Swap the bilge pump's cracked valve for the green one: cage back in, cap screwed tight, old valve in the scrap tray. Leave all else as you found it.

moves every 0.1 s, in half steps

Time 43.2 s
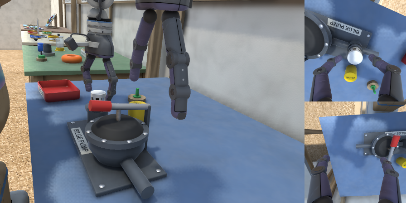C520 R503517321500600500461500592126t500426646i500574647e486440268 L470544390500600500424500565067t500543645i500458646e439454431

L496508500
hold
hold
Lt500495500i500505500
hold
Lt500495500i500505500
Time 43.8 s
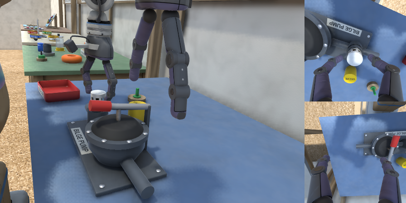C520 R503517321500600500461500592126t500426646i500574647e486440268 L470545390500600500424500565061t500539646i500461646e439455431

Lt500495500i500505500
Li500505500
Lt500496500i500505500
Lt500496500i500505500
Lt500496500i500505500
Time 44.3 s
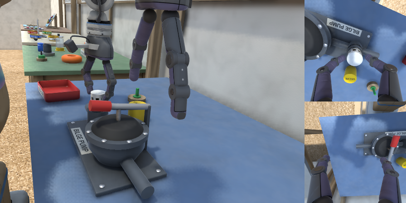C520 R503517321500600500461500592126t500426646i500574647e486440268 L470545390500600500424500565048t500533646i500468646e439455431

Lt500496500i500505500
Lt500496500i500505500
Lt500496500i500505500
Lt500496500i500505500
Lt500496500i500499500
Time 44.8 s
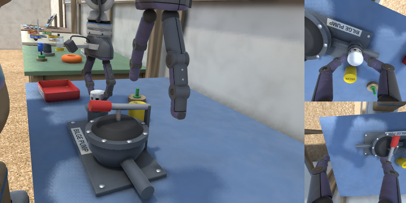C520 R503517321500600500461500592126t500426646i500574647e486440268 L470545390500600500424500565037t500527646i500474647e439455431

Lt500497500i500505499
Lt500492498i500515496
Lt500487496i500524492
Lt500486495i500523492
Lt500484495i500524492
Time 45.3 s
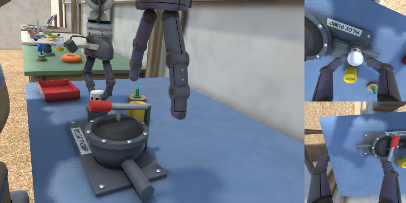C520 R503517321500600500461500592126t500426646i500574647e486440268 L470545390500600500424500565033t500526646i500475646e439455431

Li500523492
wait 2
L498482501
L498464501
L497446499
L497436502
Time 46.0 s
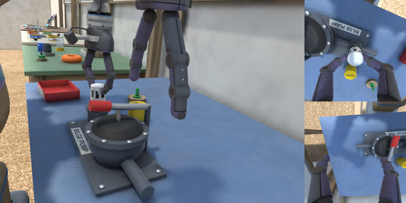C520 R503517321500600500461500592126t500426646i500574647e486440268 L470539390500600500424500565033t500526646i500475646e437452431

L500444519
L502460537
L504484563e475492532
L505504584e476502545
L506524593e483516553
